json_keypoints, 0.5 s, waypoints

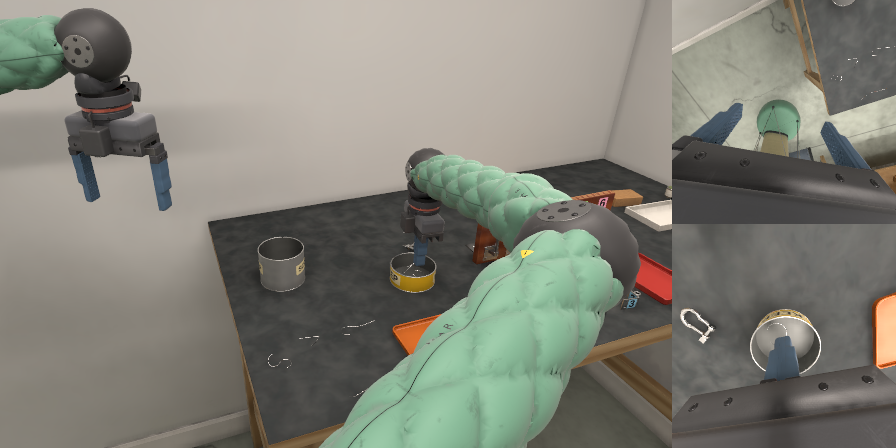R 1009 -327 53, -1 1 -100, -89 -45 1, 0. L 638 79 328, 0 0 -100, 0 -100 0, 110. Camera 83 -378 631, 85 22 -47, 25 -97 -1
{"right": {"points": [1010.5, -327.3, 172.6, 1018.4, -322.2, 52.5, 1000.5, -331.3, 52.6]}, "left": {"points": [637.8, 79.0, 448.2, 637.5, 14.3, 328.1, 637.5, 144.3, 328.4]}}

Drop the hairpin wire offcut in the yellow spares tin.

{"right": {"points": [1009.8, -327.6, 160.8, 1019.2, -322.7, 40.8, 1000.4, -332.2, 40.8]}, "left": {"points": [636.7, 79.1, 449.0, 636.4, 14.2, 329.0, 636.5, 144.2, 329.1]}}
